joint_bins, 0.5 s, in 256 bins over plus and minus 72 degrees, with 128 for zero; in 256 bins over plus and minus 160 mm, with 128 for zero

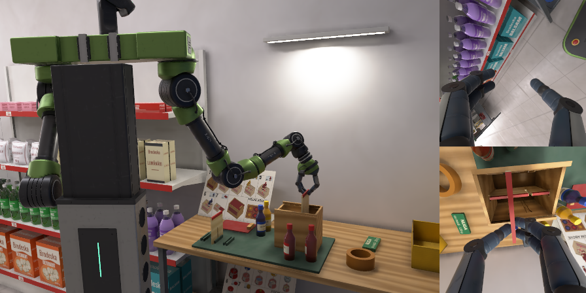R joints 55 24 88 -26 -85 -124, 388 -711 1018, 15 1 -99, 37 93 6, 1, tips 0 -9 145, 12 9 146, -12 9 146. L joints 9 -43 142 0 -106 0, 256 246 968, 54 8 -84, -83 -12 -55, 59, tips 0 39 145, 12 -38 146, -12 -38 146. Torso joints 736. Base. Camera -1181 -481 1487, 98 10 -16, 9 -100 -3

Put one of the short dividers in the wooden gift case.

127 123 113 123 149 140 0 128 128 128 128 128 128 128 128 128 128 128 128 128 128 128 121 128 128 128 128 128 128 128 128 128 128 128 128 128
